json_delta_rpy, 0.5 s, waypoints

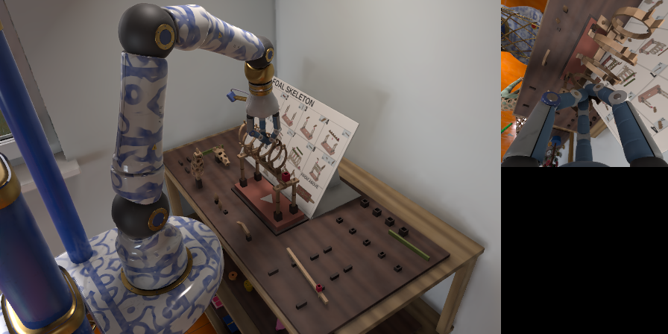R 470 105 266, 6 5 -100, 99 -11 6, 0, tips 0 -2 143, 10 3 147, -10 3 147. Base. Camera -122 -633 833, 48 66 -57, 78 -62 -6

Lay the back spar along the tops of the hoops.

{"arm": {"position": {"x": 0.1, "y": 0.2, "z": 5.0}, "grip": 0.12, "thumb": {"thumb_x": 0.0, "thumb_y": -14.0, "thumb_z": 4.0}, "index": {"index_x": 4.0, "index_y": 5.0, "index_z": -1.0}, "middle": {"middle_x": -4.0, "middle_y": 5.0, "middle_z": 0.0}}, "base": {"forward": 0.0, "left": 0.1, "turn_left": 0.0}}
